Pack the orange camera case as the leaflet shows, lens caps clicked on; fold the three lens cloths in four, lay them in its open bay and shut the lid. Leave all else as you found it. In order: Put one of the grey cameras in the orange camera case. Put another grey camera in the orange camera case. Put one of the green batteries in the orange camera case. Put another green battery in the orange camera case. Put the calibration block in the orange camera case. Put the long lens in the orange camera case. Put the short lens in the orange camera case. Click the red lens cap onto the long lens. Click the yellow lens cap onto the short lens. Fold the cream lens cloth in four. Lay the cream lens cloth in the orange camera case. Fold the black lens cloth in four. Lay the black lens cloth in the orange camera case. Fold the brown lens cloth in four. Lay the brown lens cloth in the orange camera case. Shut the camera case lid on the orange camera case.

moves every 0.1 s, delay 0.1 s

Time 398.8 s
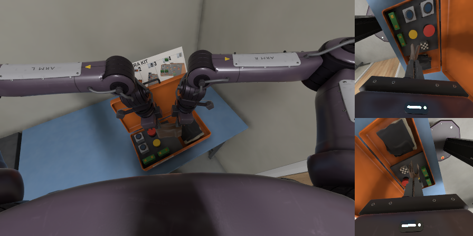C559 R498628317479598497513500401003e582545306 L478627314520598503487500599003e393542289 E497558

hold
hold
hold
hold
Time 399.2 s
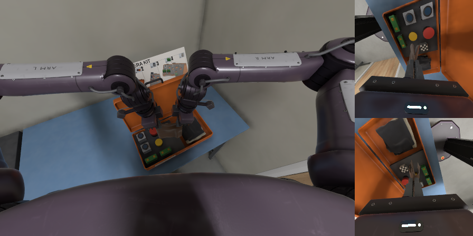C559 R500628317480598497513500401003e586545307 L480628315521598503487500599003e398542291 E497558

hold
hold
hold
hold
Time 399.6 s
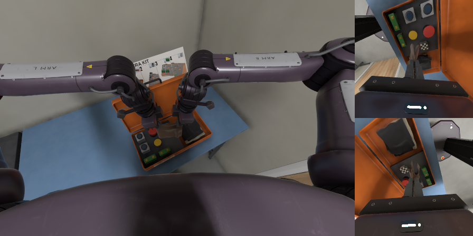C559 R500628317479598497513500401003e585545307 L479628315521598503487500599003e397542291 E497558

hold
hold
R504501506501498500500 L504501504501498500500
R507502513502496500500 L507503510501496501500
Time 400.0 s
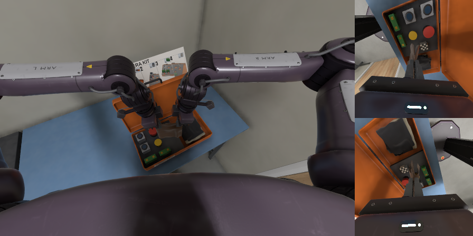C559 R500628317479598497514500401003e585545307 L479628315521598503486500599003e397542291 E497558

R509504521502495501500 L511504517502495501500
R512506527503493501500 L514505522503493501500
R513506531504491501500 L515506525504491501500
R514506532504491501500 L516506525504491501500
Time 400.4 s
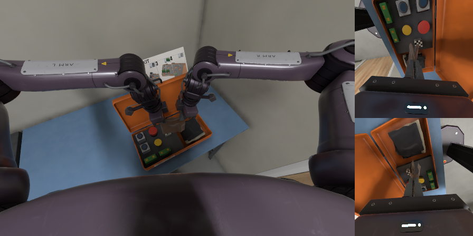C559 R505630330478598499525504403003e587546306 L485630325518598509475496597003e405544296 E497558

R514506532504491501500 L516506525504491501500
R513506532504491501500 L516506526505491501500
R513506533504491501500e497498501 L515507526505491502500e527503513
R513507532505491501500e496498502 L515507526504491502500e528502511
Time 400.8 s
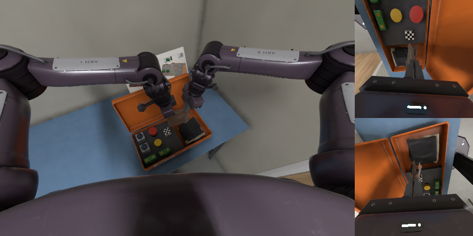C559 R510633343477597500537509408003e588546305 L491633336515597516464490593003e412546300 E497558

R511508529505492501500e495502502 L513508523504491501500e523504509
R509511524504493501500e495505504 L510510519504492501500
R506513517503495501500e495506504 L507513514503495501500
R503515511502498501500 L504515509503498501500
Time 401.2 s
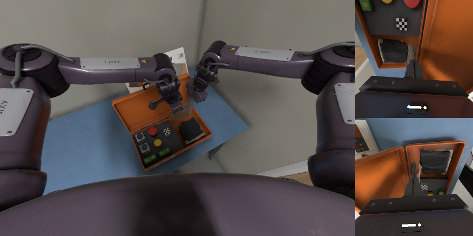C559 R515639356475597503548515413003e586547306 L497639346510597523453485587003e423548304 E497558

R501518506502500501500 L501518505
R499519504503500501500 L499520504502500501500
R500521502503500501500 L499521502503501501500
R501519500503500501500 L501519499503500501500
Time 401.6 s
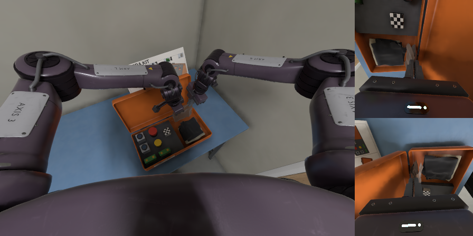C559 R516647359473596506548519414003e585551307 L498647349509596526452481586003e427552305 E497558

R504515494503500502500 L503515495503500501500
R506511489504501502500 L505511490504500502500
R507509486504501502500 L507509486504500502500
R507508485504500503500 L507508484504500502500
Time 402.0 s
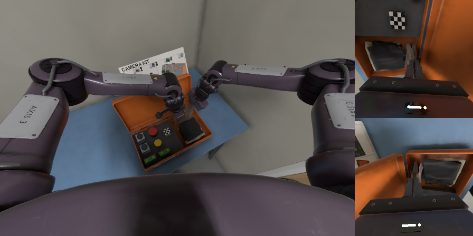C559 R518654356471595511547524415003e589555304 L499654346506595531453476585003e430556305 E497558

R507509485504499503500 L507508485504500502500
R507509486504500502500 L507509486504500502500
R506509487504500502500 L506510486504500502500e514505501
R506509486504500502500e511504492 L506510486504500502500
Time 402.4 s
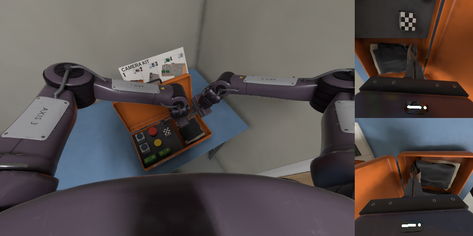C559 R521658351467593517546531417003e596558300 L503658340503593536454469583003e434559306 E497558

R507509486504500502500 L506508487504500502500
R506509486504500502500 L506509486504500502500
R506510485504500502500 L507509486504500502500
R507510486504500503500 L507510486504500502500
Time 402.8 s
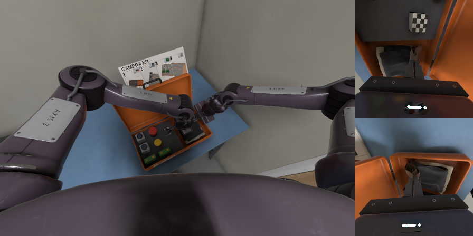C559 R524662345464591522545537419003e602559295 L506662335501591542455463581003e439561306 E497558

R507510487504500503500 L506510486504500503500
R506510486504500502500 L506510486504500502500
R506510486503500501500 L506510486504500502500
R506509487503500501500 L506510486
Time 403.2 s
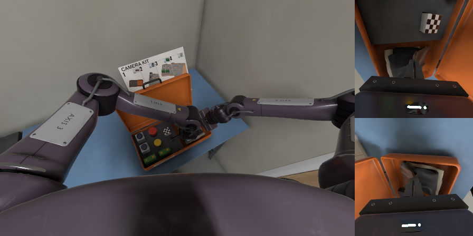C559 R528668339461588528544544421003e609563289 L509668329497588548457455578003e448568305 E497558

R505508488 L505508488501500500500
R504507490 L504506490
R502503494 L502503494
hold
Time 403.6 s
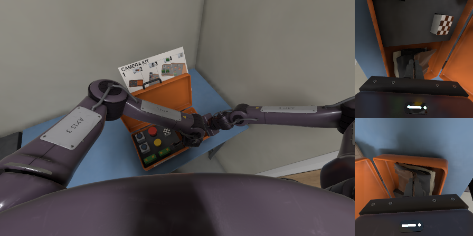C559 R530671335461587529543546422003e610564286 L512671325497587549457455578003e451570304 E497558

hold
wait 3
R499499499
R498499499 L498499499
hold
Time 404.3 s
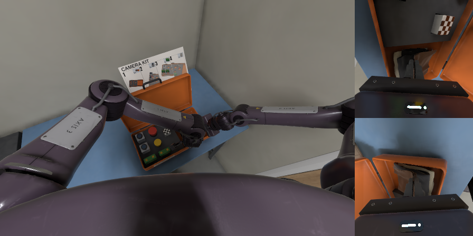C559 R530671335461587529543546422003e611564286 L511671325497587549457455578003e451571304 E497558

hold
hold
R499500499500500500513 L499501499500500500513
R499501499
hold
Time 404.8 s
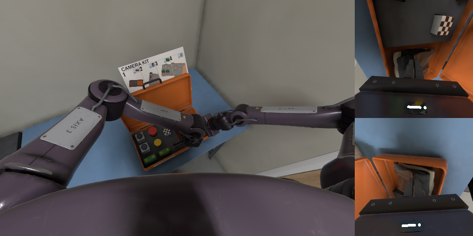C559 R529671335461587529543545422003e610565286 L511671325497587549457455578003e451571304 E497558

hold
hold
hold
hold
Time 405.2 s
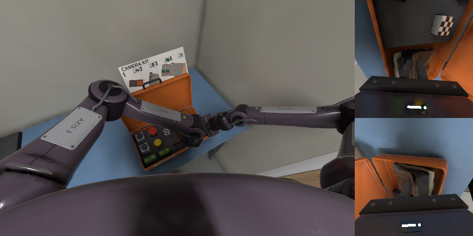C559 R529671335461587529543546422016e610565286 L511671325497587549457455578016e451571304 E497558

hold
R501493496498500499500 L501494496499500499500e501495501
R503487493496500498500 L503487493497500498500
R504484492496500497500 L503483491495500498500
R504484492495500497500 L502483491495500497500
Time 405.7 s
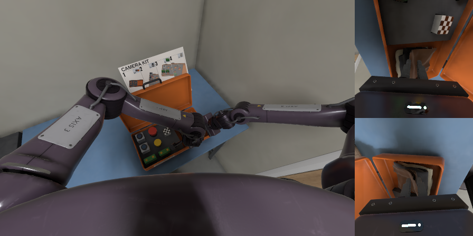C559 R530668333462589526544542421016e611563286 L512668323498589546456458580016e450569304 E497558

R502485493494500497500 L501485492494500497500
R502487495494501496500e495489508 L498487494493501498500
R501488497493502494500 L496487495492503498500
R501488498491502493500 L492486496489504498500
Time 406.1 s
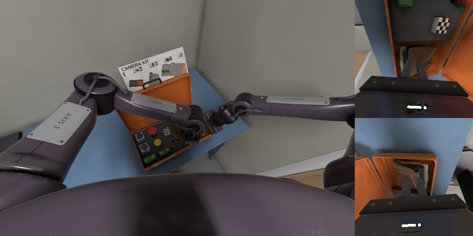C559 R532661331467593518545532417016e611558287 L513661320502593537456468584016e445566306 E497558

R501487499490502492500 L489484496487504498500
R502486499489503491500 L488483495486505498500
R503486498488503491500 L487483493485506498500
R503485497489504491505 L484483492486505498505e479488499
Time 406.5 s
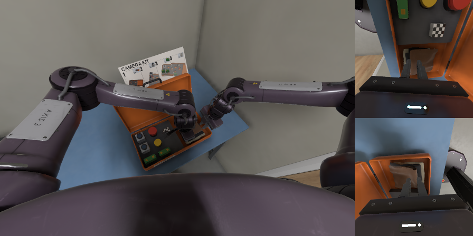C559 R533656331480598504544513411016e605554293 L509654318507598517462487591016e435562306 E497558

R504486496493506493500 L476485489490505500500
R505486495496507495512 L469487486494506502512
R506486493499508496500 L462488482497506503500
R507487492501509497517 L457490481499506504511e468486491
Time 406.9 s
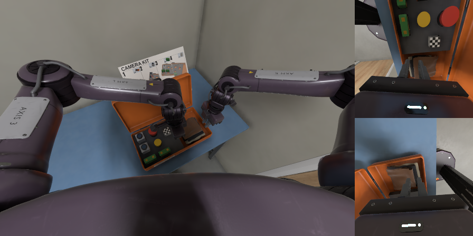C559 R536649329489599495536500407024e601550297 L497648313507600503470500595028e424556304 E497558

R507488493501509498500 L457491481499506504500
R506489494500508498504 L459492482499506503505
R505491494500507498500 L464493484499505503500
R504491496501506498500 L471494487499504503500
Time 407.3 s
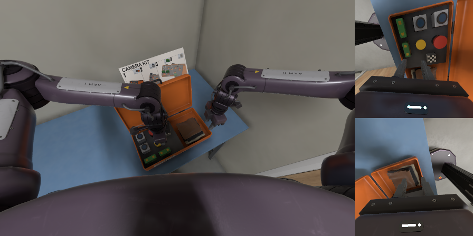C559 R539645326492600498523500403038e605549295 L477645305502600501480499598039e407552298 E497558

R504493497501505499500 L479496490499503502500e492477494
R503496497500503499500 L486497493
R502498497 L494497497500501501500
R499498499500500500503
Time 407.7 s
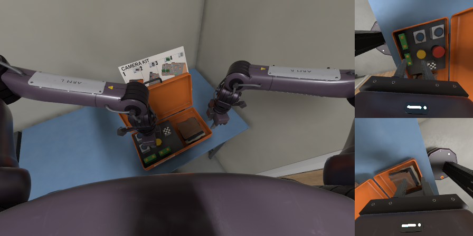C559 R541642326493600499518500402038e606547293 L471642302500600500483500599039e403544296 E497558

hold
hold
hold
R500499498500500500503
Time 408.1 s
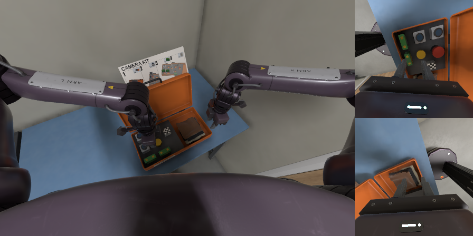C559 R541642326493600499518500402041e606547293 L471642302500600500483500599039e404544296 E497558

hold
hold
hold
R495495502501499500500 L495499498500499500503
R490490504502498500497 L490500496500499500505
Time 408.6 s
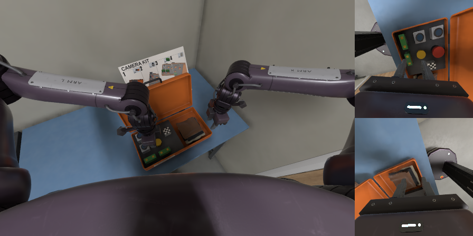C559 R540641326493600499518500402041e605547294 L471642302500600500483500599039e403544296 E497558

R483484506503497500500e490490509 L485501495500499500500
R478480508504496500500 L482501494500499500508
R474475511505494500500 L477501493500499500500
R471472512505493500497e478478513 L474501492500498500503
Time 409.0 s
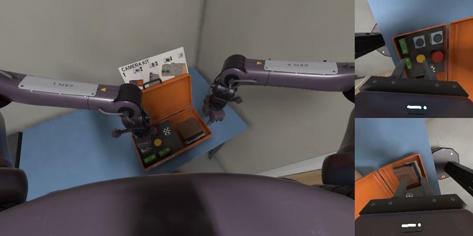C559 R533635330493600504523505403038e600543298 L464643300500600500481500598047e396545291 E497558

R469470513506494500500e474474513 L473501492
R469469514506494500500e476479511 L472501491500498500503
R468469514505493501500e475478509 L473501491
R469470514505493501497e474475507 L474501491500498500504
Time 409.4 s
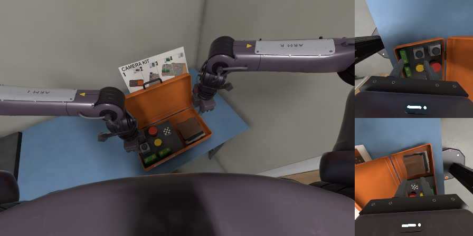C559 R519621336492599511533513407035e590532302 L452644297500600500478500598053e385545280 E497558

R470470514506493501500e474480506 L473502492
R469470514506493501500e475484505 L473502492500498500503
R469474515506494501500 L474502492
R468478516506494500500 L474502492500498501505
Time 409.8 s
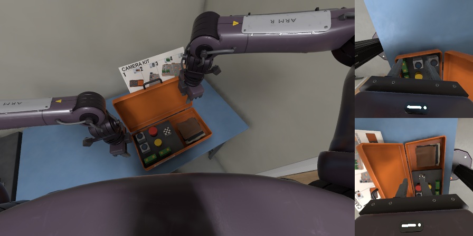C559 R507610342489598517542520411032e581525304 L441645294500600500476500597060e378546270 E497558

R467484518504496500500 L474503491500497501500
R466489519502498501500 L474503491500497500506
R465495521 L473504491500497500500
R465500522 L474505490500497500505
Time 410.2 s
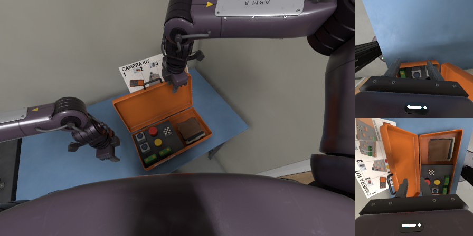C559 R489602352488597523547526416032e563523308 L428646291500600500472500596071e371549251 E497558

R466502522 L475505490500497501500
R468502521 L477505491500497501503
R473503518e459504497 L481504493
R479502514e464505496 L485503494500498500500
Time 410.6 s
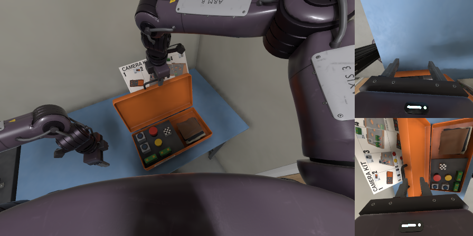C559 R476603361488597522547525416032e549525308 L418649287500600500468500595079e369551241 E497558

R486500510 L489502495
R492500505 L493501496
R497500502
R500500500
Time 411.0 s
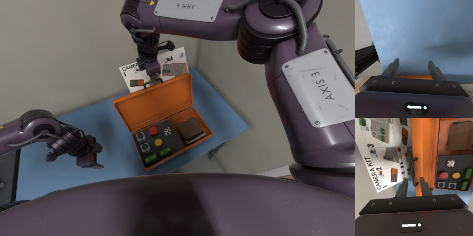C559 R468604366488597523547526416032e537527307 L412650285500600500466500594079e369552234 E497558

L501499500
hold
hold
hold
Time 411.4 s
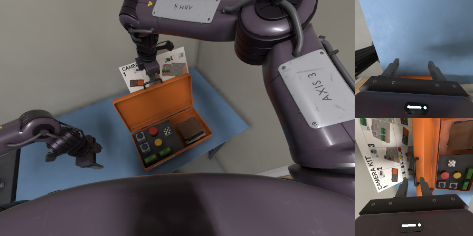C559 R468604366487597523547526416032e537527307 L412650285500600500466500594079e369552234 E497558

R503499498 L502499499
R504499498 L503499499
hold
hold
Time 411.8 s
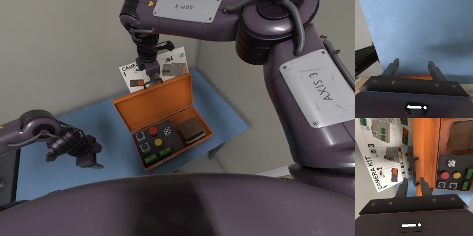C559 R468604366487597523547526416032e538527307 L413650286500600500466500594079e369552234 E497558

hold
R501500498
R501502499500500500497
R501506500
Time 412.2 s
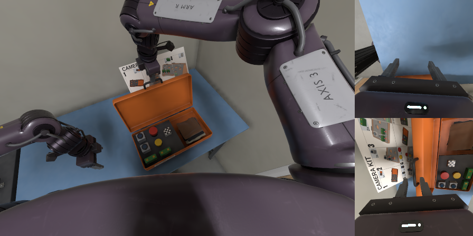C559 R468604366487597523547526416032e538527307 L413650285500600500466500594079e369552234 E497558

R501509501
R501511501
R501511501500500500496
R500511501
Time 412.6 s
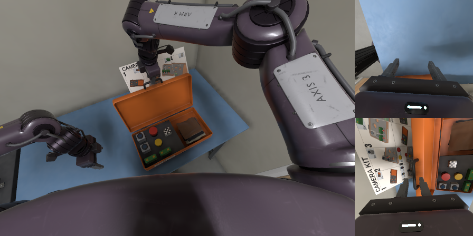C559 R468610367488597522547526416027e536530308 L413650285500600500466500594079e369552234 E497558

R500510501
R500509501
R501506500
R502502499
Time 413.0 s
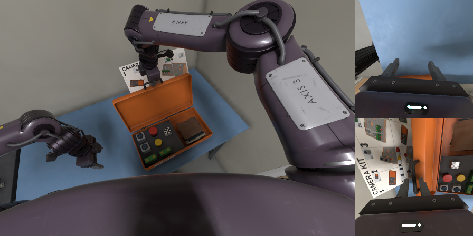C559 R467614368488597522547526416027e535532308 L413650285500600500466500594079e369552234 E497558

hold
hold
hold
R501499499500500500497
hold
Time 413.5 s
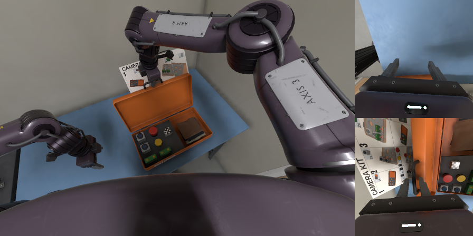C559 R467614369488597522547526416027e535533308 L413650285500600500466500594079e369552234 E497558

hold
R502499498
R502499498501500500497
R502499498
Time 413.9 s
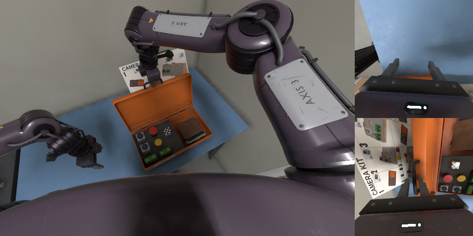C559 R467614369488597522547526416024e535533308 L413650285500600500466500594079e369552234 E497558

R502499498500500500497
hold
R501499499500500500497
hold
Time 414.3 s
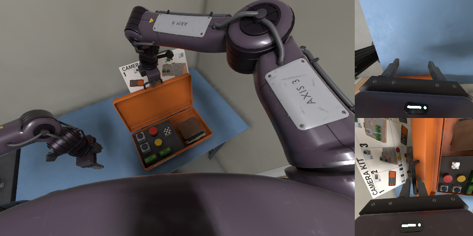C559 R467614369488597523547526416015e535533308 L413650285500600500466500594079e369552234 E497558

R502500498500500500497
hold
R501499499500500501497 L501499499
hold
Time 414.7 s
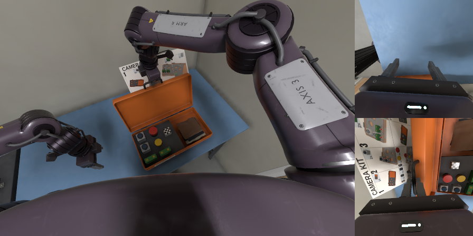C559 R467614368488597523547526416011e535533308 L413650286500600500466500594079e369552234 E497558

hold
hold
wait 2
R505497493501500500500
R509495486502500500500
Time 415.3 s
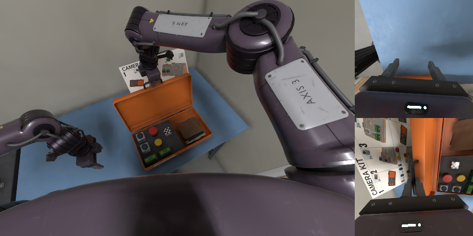C559 R467614368488597522547526415010e535533308 L412650286500600500466500594079e368552234 E497558

R513493479502500501500
R516493475
R517494473501499501500
R517496474502499501500
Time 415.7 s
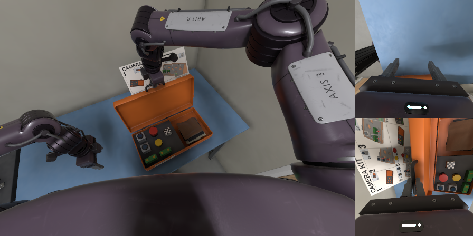C559 R472611359486596525546529416010e550528310 L413650285500600500466500594079e369552234 E497558

R517498475502500500500e521494499
R517500476501500500500e518493498
R517501475501500500500e518497499
R518502475502500500500e518500499
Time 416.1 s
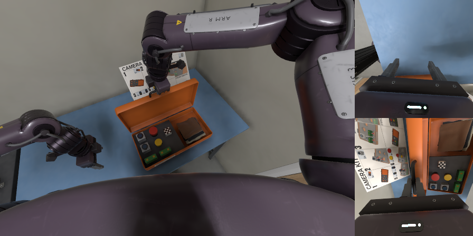C559 R478610350484595528546532417010e558526309 L413650286500600500466500594079e369552234 E497558

R518504475e516499498
R518505476501500500500
R517507476502500500500
R517508477502500500500
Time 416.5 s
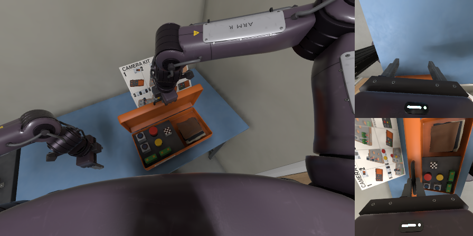C559 R484612339483594530546535418010e567526309 L413650286500600500466500594079e369552234 E497558

R517510477501500500500
R517511478502500500500
R516512478502500501500
R516514479
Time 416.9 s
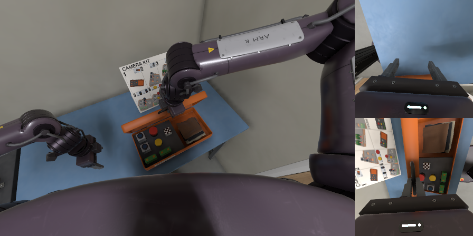C559 R490615328481593533545538419010e573527308 L413650286500600500466500594079e369552235 E497558

R516515479502501500500
R515516480
R514517480502500500500e502505501
R514518481502500500500
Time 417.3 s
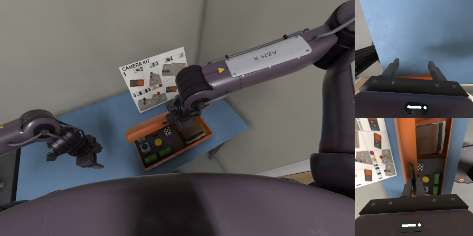C559 R496622319480591535544541420010e577531308 L412650286500600500466500594079e369552235 E497558

R513519482502500500500
R512519484502500500500
R510515487
R508510491501500500500
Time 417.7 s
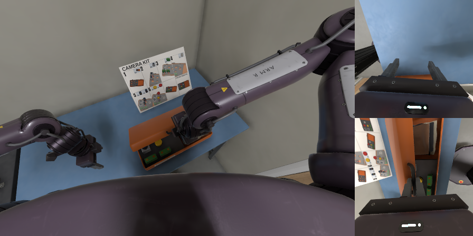C559 R501631310479590538544544421010e577536309 L412650286500600500466500594079e369552235 E497558

R505505495
hold
R503500499
hold
R503500499500500500497
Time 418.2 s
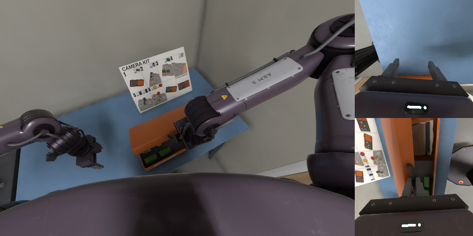C559 R502633308478590539543545422010e577537309 L412650286500600500466500594079e369552234 E497558

R504505497501500500508
R506511493
R508516491501500500500
R509520489502499500500
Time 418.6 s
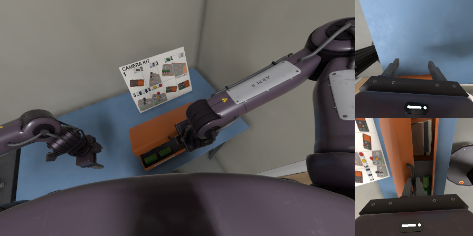C559 R503636307477589540543546422010e578541310 L412650286500600500466500594079e368552234 E497558

R509522489e496514504
R509523490502500500500
R508524491
R508524491502500500500
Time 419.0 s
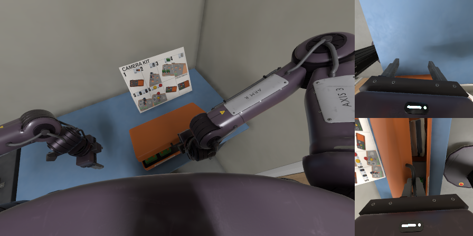C559 R506646302476588542543548423010e578548311 L412650286500600500466500594079e368552235 E497558

R507524493502500500500
R506524494502500500500
R505520496e500512499
R505516497501500500500e505511498
